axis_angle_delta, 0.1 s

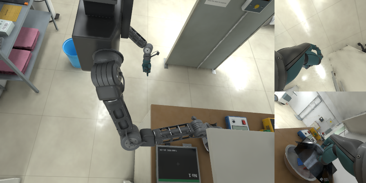R 687 -417 988, 42 -22 -88, 91 16 39, 0, tips 17 39 122, 21 59 124, 4 48 126, -12 49 121. L 349 136 721, 13 -90 -41, 7 -40 91, 0, tips 33 -78 94, 29 -110 121, 6 -40 64, -10 -37 59. Base. Camera 77 -578 1910, 13 42 -90, 99 0 15

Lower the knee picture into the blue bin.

right position: -0.1 0.0 1.7; rotation: 0.64 0.65 0.41 0.1; gripper: 0.1; thumb: -0.1 0.7 -0.2; index: 0.0 -0.2 0.0; middle: 0.1 -0.7 -0.4; ring: 0.0 0.0 0.0
left position: 0.0 0.0 0.0; thumb: -0.1 0.0 0.0; index: 0.0 0.0 0.0; middle: 0.0 0.0 0.0; ring: 0.0 0.0 0.0
base: 0.0 0.0 0.0
